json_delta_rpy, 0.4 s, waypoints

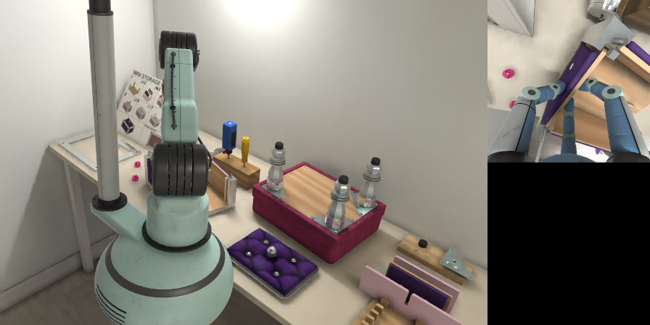R 372 477 115, -1 0 -100, -25 -97 0, 22, tips 0 -14 147, 18 12 146, -19 11 147. Base. Camera -518 -605 903, 66 55 -51, 66 -75 6

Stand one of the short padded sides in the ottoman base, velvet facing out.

{"arm": {"position": {"x": 0.0, "y": 0.0, "z": 3.8}, "grip": 0.20, "thumb": {"thumb_x": 0.0, "thumb_y": -3.3, "thumb_z": -0.1}, "index": {"index_x": 3.3, "index_y": 2.0, "index_z": 0.4}, "middle": {"middle_x": -2.9, "middle_y": 2.2, "middle_z": 0.4}}, "base": {"forward": 0.4, "left": -0.3, "turn_left": 0.0}}
